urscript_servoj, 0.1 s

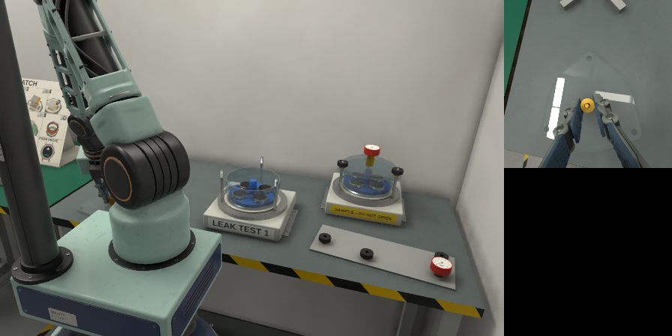R joints -68 33 -18 127 -28 3 59, 363 334 887, 35 14 -93, 38 -93 0, 21. Torso joints 394. Base. Camera -475 -323 1437, 87 25 -41, 29 -96 3
servoj([-1.1787, 0.5697, -0.3219, 2.2169, -0.4938, 0.0538, 1.0362])
rq_move(217)
set_torso([0.394])
set_base([0.000, 0.000, 0.0000])

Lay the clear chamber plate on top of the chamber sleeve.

servoj([-1.1513, 0.5237, -0.3103, 2.2390, -0.5034, 0.0710, 1.0166])
rq_move(237)
set_base([0.000, 0.000, 0.0001])
